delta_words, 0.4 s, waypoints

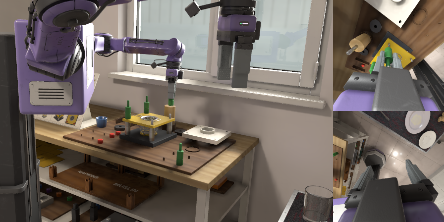R 137 96 688, 0 100 0, 12 0 -99, 94. L 36 301 1497, -1 100 0, -17 0 -99, 23. Base. Camera 515, 1 24 97, 100 -4 0

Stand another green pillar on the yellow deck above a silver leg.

R right 0 L left 1 down 14 near 1 ccw 1 close 23 B500500500
